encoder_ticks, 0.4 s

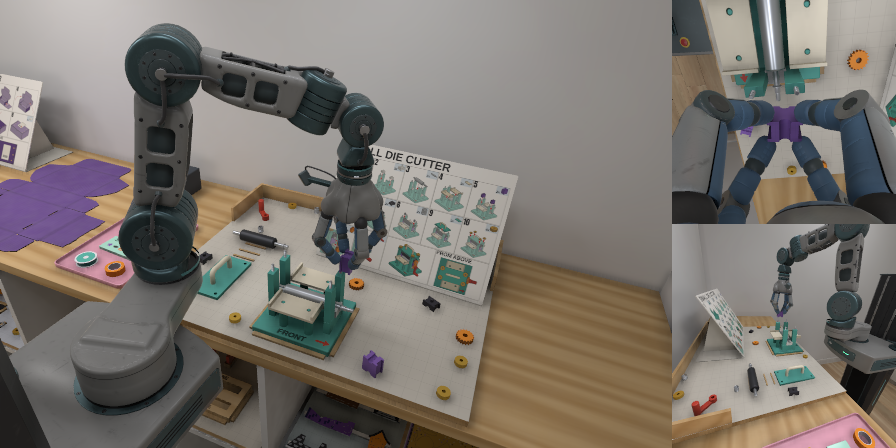R joints -18 74 2 111 -2 66 -7, 402 -217 207, 2 0 -100, 68 -74 1, 32, tips 0 -26 157, 27 0 157, 0 25 157, -25 0 157. Torso joints 579. Base. Camera -269 -471 711, 78 33 -52, 42 -91 5
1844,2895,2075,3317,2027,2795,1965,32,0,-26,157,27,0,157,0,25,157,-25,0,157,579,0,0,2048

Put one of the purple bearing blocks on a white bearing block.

1819,2913,2060,3387,2039,2747,1907,17,0,-21,154,18,0,154,0,15,153,-15,0,153,579,0,0,2048
